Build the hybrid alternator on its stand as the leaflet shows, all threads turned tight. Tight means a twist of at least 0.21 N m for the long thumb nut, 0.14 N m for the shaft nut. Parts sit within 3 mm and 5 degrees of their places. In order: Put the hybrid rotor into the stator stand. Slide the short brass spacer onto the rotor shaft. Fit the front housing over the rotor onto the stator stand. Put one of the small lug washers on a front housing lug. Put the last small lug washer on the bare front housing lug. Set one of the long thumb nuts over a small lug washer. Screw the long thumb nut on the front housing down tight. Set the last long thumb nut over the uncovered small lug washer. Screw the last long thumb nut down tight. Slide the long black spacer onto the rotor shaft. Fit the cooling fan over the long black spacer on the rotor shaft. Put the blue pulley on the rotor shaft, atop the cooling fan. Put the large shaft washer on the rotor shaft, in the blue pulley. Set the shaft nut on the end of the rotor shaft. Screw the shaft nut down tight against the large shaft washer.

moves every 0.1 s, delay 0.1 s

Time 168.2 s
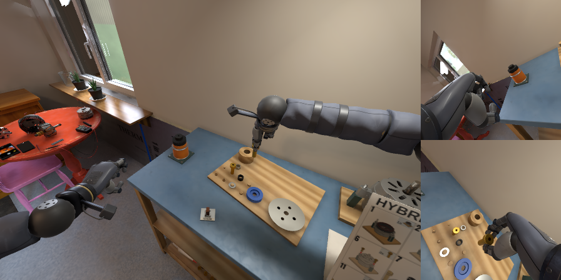C537 R542597368499600500528500596019t515528624i524563626m505562625r490543556l478542551e605546302 L424611341506582557492557418015t517475606i517432608m506456574r490460566l478461560e362569239

R543484477499499500500
R544486478499498500500e531500461
R544486478
R545488478500498499500
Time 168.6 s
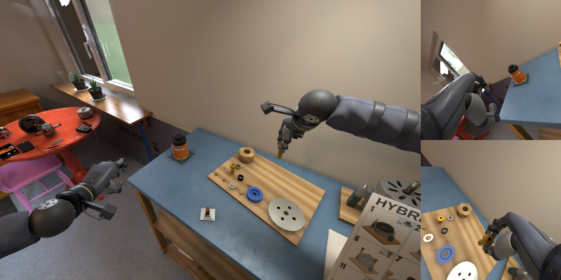C537 R561590359499600500525501597019t515528624i524563626m505562625r490543556l478542551e621546286 L424611341506582557492557418015t517475606i517432608m506456574r490460566l478461560e362569239

R545490478500498499500
R545491479500498500500
R546492479499498500500
R547493479499498500500
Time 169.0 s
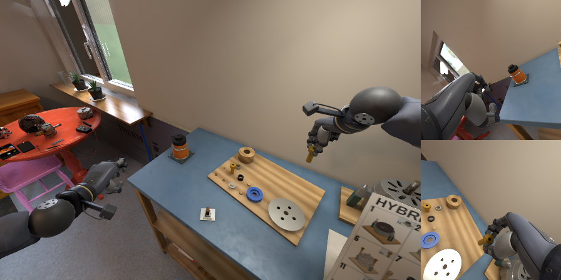C537 R582585349500600500523500597019t515528624i524563626m505562625r490543556l478542551e631551267 L424611341506582557492557418015t517475606i517432608m506456574r490460566l478461560e362569239

R547495479500498500500
R547497480500498500500
R547498480500497500500
R547499480
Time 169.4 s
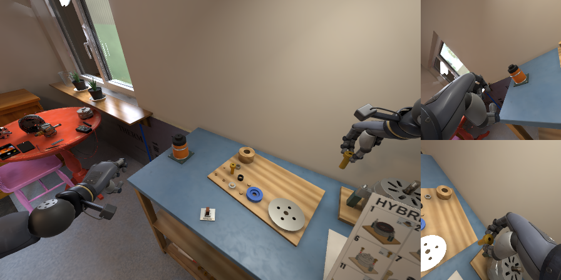C537 R603583340500600499519501598019t515528624i524563626m505562625r490543556l478542551e636557249 L424611341506582557492557418015t517475606i517432608m506456574r490460566l478461560e362569239

R547502480500498499500e499515471
R547504481500497499500
R547506482500497500500
R547508482499498500500
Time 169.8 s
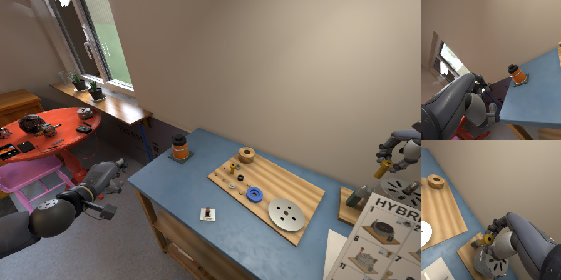C537 R624584332500600500515500599019t515528624i524563626m505562625r490543556l478542551e637564234 L424611341506582557492557418015t517475606i517432608m506456574r490460566l478461560e362569239

R547509483500498500500
R546511484500497500500
R546515484500497499500i497486495m500492497e498508492
R545518485500498499500
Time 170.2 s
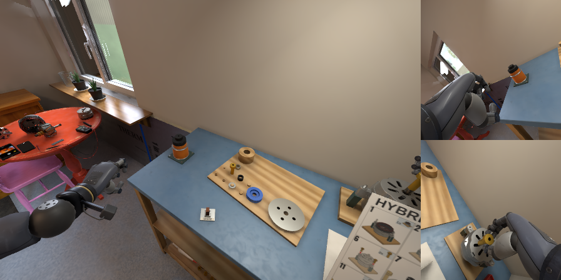C537 R645588324499600499511501599019t515528624i524563626m505562625r490543556l478542551e636567226 L424611341506582557492557418015t517475606i517432608m506456574r490460566l478461560e362569239

R543520487500498500500
R540521488500498500500
R530518491500498499500
R520514494
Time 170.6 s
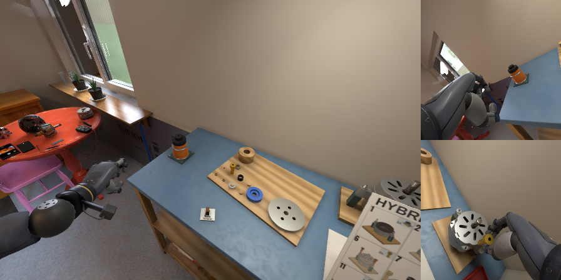C537 R665597319499600499508501600020t515528624i523563626m505562625r490543556l478542551e635568224 L424611341506582557492557418015t517475606i517432608m506456574r490460566l478461560e362569239

R513509497
R508506498
R504502499
hold
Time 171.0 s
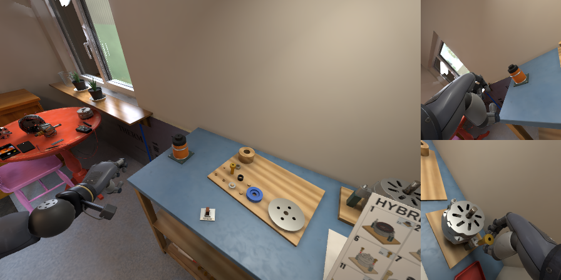C537 R672602317500600499507501600020t515528624i523563626m505562625r490543556l478542551e635568225 L424611341506582557492557418015t517475606i517432608m506456574r490460566l478461560e362569239

hold
hold
hold
R500504503500499502500
R501509506499499504500t502522493
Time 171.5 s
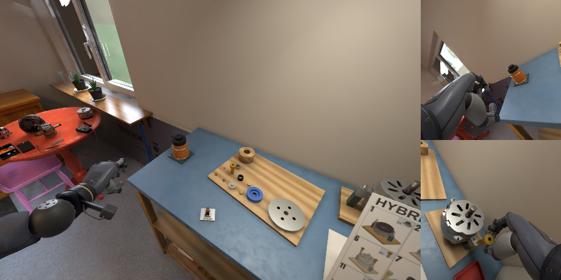C537 R672602317500600499507501600020t515528624i523563626m505562625r490543556l478542551e635568225 L424611341506582557492557418015t517475606i517432608m506456574r490460566l478461560e362569239

R501509505499500503500
R500507503
R500507500
R500505499
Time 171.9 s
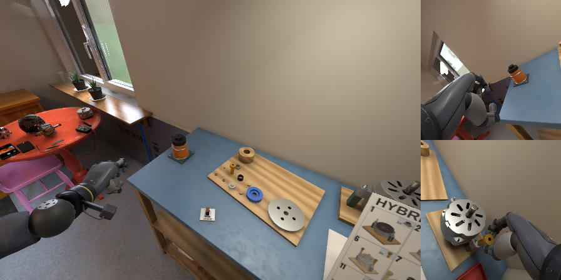C537 R672606319496600498506502600020t514528624i523563626m505562625r490543556l478542551e635567228 L424611341506582557492557418015t517475606i517432608m506456574r490460566l478461560e362569239

R500503499
hold
hold
hold
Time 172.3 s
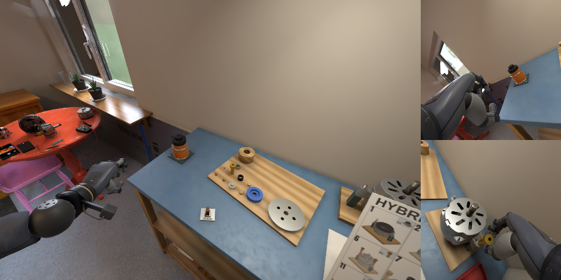C537 R672608319496600498506502600020t514528624i523563626m505562625r490543556l478542551e635568227 L424611341506582557492557418015t517475606i517432608m506456574r490460566l478461560e362569239

R499502500
R499504500500503500500e499504498
R500502500500519500500e498504491
R500500499499535500500
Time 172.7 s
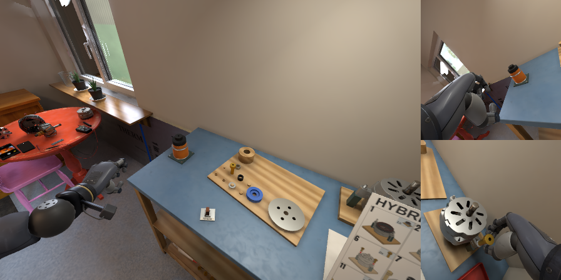C537 R672609319496600498512502599020t514528624i523563626m505562625r490543556l478542551e635568227 L424611341506582557492557418015t517475606i517432608m506456574r490460566l478461560e362569239

R499500499498542499500
R499500500498543499500e501495501
R500500500498545500500
R500500500498547500500
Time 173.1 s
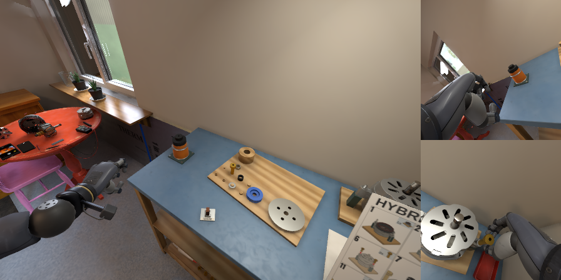C537 R672609319496600499569504573020t513529624i523563626m505563625r490543556l478542551e635567224 L424611341506582557492557418015t517475606i517432608m506456574r490460566l478461560e362569239

R499500500498548499500
R499500500498548499500
R500500500497548499500
R500500500497548500500
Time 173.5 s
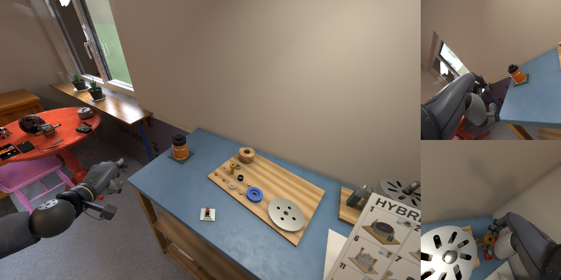C537 R672609319496600499600504509020t513528624i523563626m505563625r490543556l478542551e637562234 L424611341506582557492557418015t517475606i517432608m506456574r490460566l478461560e362569239

R499499500498536500500t505522493
R499499500499516500500
hold
hold
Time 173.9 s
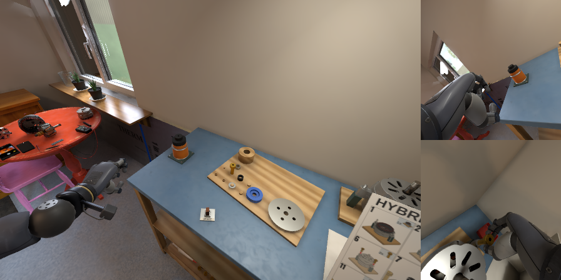C537 R672609319496600499594503467020t513528624i523563626m505563625r490543556l478542551e636559247 L424611341506582557492557418015t517475606i517432608m506456574r490460566l478461560e362569239

Rt505521493
Rt502510497i499493498m500496498
Rt499500500i500501500m500501500
Rt500498500i500502500m500502500
Rt500497500i500503500m500503500
R500500500t500496500i500503500m500503500
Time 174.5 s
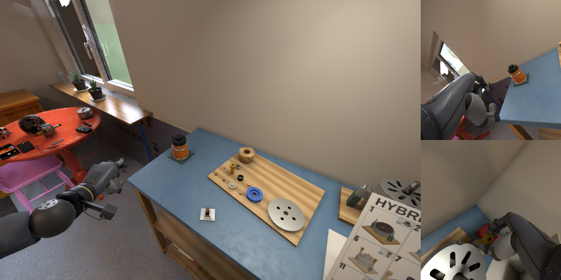C537 R672609319496600499595503468023t513527625i524565626m505564626r490543556l478542551e636559248 L424611341506582557492557418015t517475606i517432608m506456574r490460566l478461560e362569239

Rt501494500i500508500m500507500r500498502l500499502
Rt501496500i500506500r500499504
Rt501498500m501504500r500498507l501498506
Rt501500500l501499503
